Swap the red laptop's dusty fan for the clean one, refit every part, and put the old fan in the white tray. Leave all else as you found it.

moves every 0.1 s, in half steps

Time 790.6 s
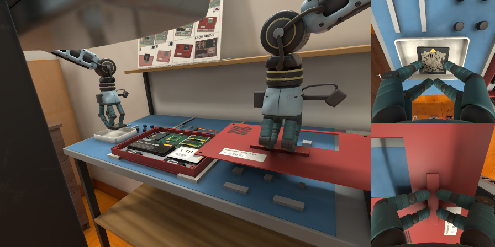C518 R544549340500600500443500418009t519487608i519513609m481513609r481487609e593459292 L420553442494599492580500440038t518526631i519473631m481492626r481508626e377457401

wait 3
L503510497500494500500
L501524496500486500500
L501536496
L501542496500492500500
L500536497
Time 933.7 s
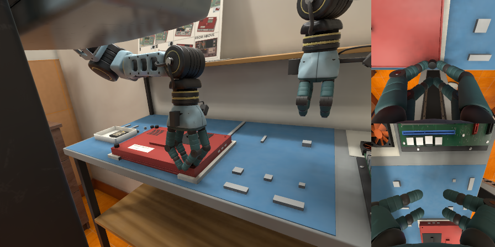C518 R566536350500600501443500418030t519477609i519523609m481523609r481477609e593457282 L496556351492599489582500442011t519512631i519485631m481494630r481506630e442495407

Lt500504500i500496500m500496500r500504500
Lt500505500i500495500m500491500r500508500
Lm500491500r500508500
Lt500501500i500501500m500493501r500507501
Lm500496501
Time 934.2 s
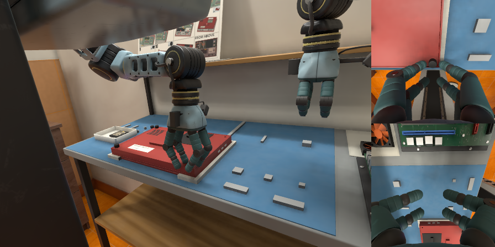C518 R566536350500600501443500418030t519477609i519523609m481523609r481477609e593457282 L496556351492599489582500442021t519518631i519481631m481485631r481516631e442495407

hold
Lm500498500
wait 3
L497496500
L497492500
L497486500
L497482500503500500500
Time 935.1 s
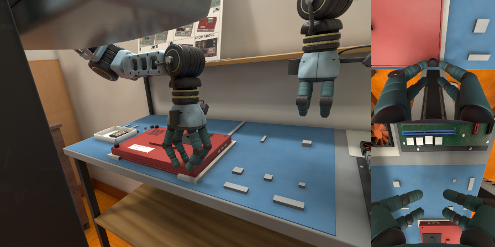C518 R566536350500600501443500418030t519477609i519523609m481523609r481477609e593457282 L496555351492599489582500442019t519517631i519483631m481482631r481517631e442494407

L496480499504500498500
L496484499505498497500
hold
hold
hold
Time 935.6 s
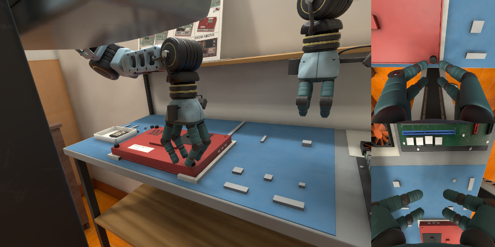C518 R566536350500600501443500418030t519477609i519523609m481523609r481477609e593457282 L496552351494599491582500443018t519517631i519483631m481482631r481517631e443494407

hold
Lt500496500i500505500m500505500r500495500
hold
Lt500496500i500505500m500505500r500494500
Lt500495500i500505500m500505500r500496500
Lt500498500i500503499m500504499r500496499
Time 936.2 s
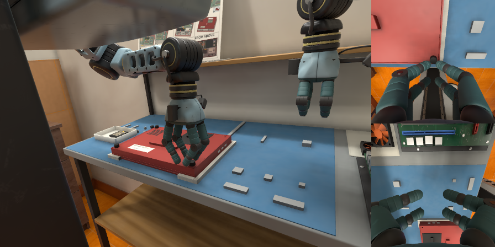C518 R566536350500600501443500418030t519477609i519523609m481523609r481477609e593457282 L496552351494599491582500443006t519511631i519489631m481489631r481511631e443494407

Lt500494498i500510496m500510496r500490496
Lt500498500i500503499m500503499r500496499
Lt500494498i500509497m500508497r500491497
Lt500499500i500500501m500501500r500499500
Lt500502501i500497502m500498501r500503501
L497504500t500502501
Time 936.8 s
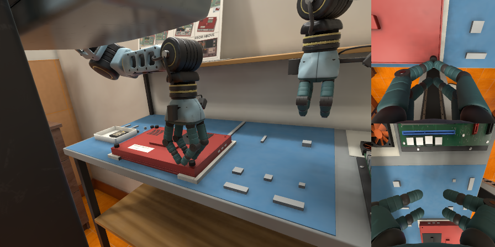C518 R566536350500600501443500418030t519477609i519523609m481523609r481477609e593457282 L496552351494599491582500443000t519509631i519493630m481492630r481507630e443494407

L497508500i500497501m500498501
L497514500
L498516499
L497516497
L497514497
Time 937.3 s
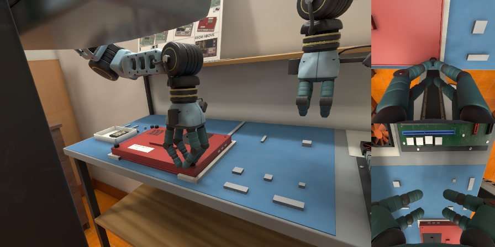C518 R566536350500600501443500418030t519477609i519523609m481523609r481477609e593457282 L496554351494599491582500443002t519509631i519490631m481491631r481509631e443494407

L496514499
L497516500
hold
hold
Lt500503502
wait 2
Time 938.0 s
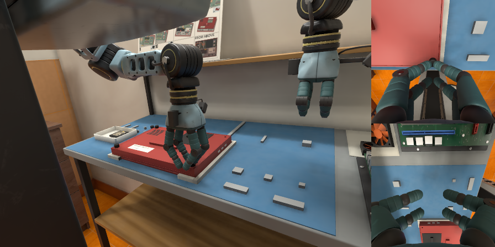C518 R566536350500600501443500418030t519477609i519523609m481523609r481477609e593457283 L496555351495600492582499443002t519508630i519490631m481491631r481509631e443494407

L496504499t500516502i500490501m500489500r500511500
L496494499t500518502i500488501
L496486499t500518501i500486501
L495476503t500503499i500493500
L488474521t500496499i500499499
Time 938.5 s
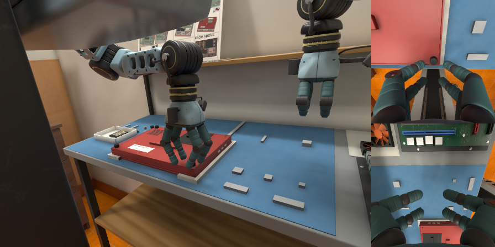C518 R566536350500600501443500418030t519477609i519523609m481523609r481477609e593457282 L496553351494599491582500443032t519525631i519477631m481480631r481519631e443494407

L479476545i500502499
L466478580t500496500i500502500
L452482610
L442484631499502502500
L439486641
